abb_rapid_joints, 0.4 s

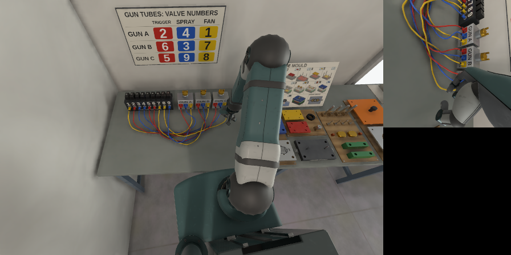R joints 17 49 116 -9 -60, 509 -162 132, -10 -52 -85, 79 48 -39, 12, tips 17 28 106, 17 66 108, 6 44 75. Torso joints 832. Base. Head -10 59. Camera 7 161 948, 51 -9 -86, -17 -98 0
MoveAbsJ [17.2,48.7,116.2,-9.1,-60.3], vmax, fine, tool0;
g_MoveTo 11.7;
Set_thumb [17.0,28.0,106.3];
Set_index [17.4,65.9,107.6];
Set_middle [6.3,43.6,74.7];
Set_torso [832.2];
Set_base [0.0,0.0,0.0];
Set_head [-10.0,59.0];

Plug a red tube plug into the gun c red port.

MoveAbsJ [23.2,44.1,121.8,-8.0,-39.2], vmax, fine, tool0;
g_MoveTo 11.8;
Set_thumb [17.0,27.9,106.3];
Set_index [17.2,65.7,107.5];
Set_middle [6.2,43.5,74.6];
